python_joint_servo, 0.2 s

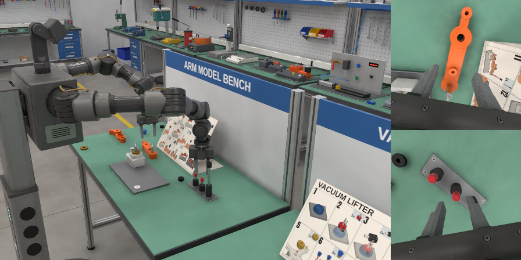R joints 95 36 -121 77 -64 10 -98, 588 -370 104, 0 0 -100, 77 -64 0, 38. L joints 97 12 -125 77 -58 14 55, 593 157 106, 0 0 -100, 98 -21 0, 60. Torso joints 788. Base. Camera -312 -1655 907, 52 77 -36, 83 -56 0
right.servo_j([1.659, 0.628, -2.114, 1.339, -1.109, 0.175, -1.715])
right.gripper.move(0.038)
left.servo_j([1.691, 0.201, -2.179, 1.346, -1.019, 0.240, 0.967])
left.gripper.move(0.060)
torso.move(0.788)
base.move(0.000, 0.000, 0.000)

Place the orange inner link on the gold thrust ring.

right.servo_j([1.659, 0.627, -2.114, 1.337, -1.110, 0.175, -1.715])
left.servo_j([1.667, 0.196, -2.184, 1.327, -1.007, 0.230, 0.960])
